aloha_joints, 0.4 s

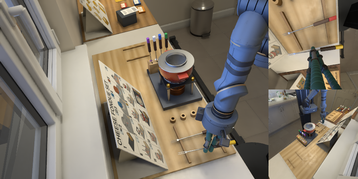R joints 20 -75 33 140 34 -3 65, 382 189 872, 11 12 -99, -66 -73 -16, 8. Torso joints 793. Base. Camera 487 617 1662, 20 -65 -73, -98 -16 -13
[0.346, -1.316, 0.581, 2.439, 0.593, -0.052, 1.137, 0.06, 0.793, 0.000, 0.000, 0.000]

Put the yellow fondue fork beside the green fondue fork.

[0.841, -1.605, 0.425, 2.280, 0.667, 0.286, 0.960, 0.00, 0.793, 0.000, 0.000, 0.000]
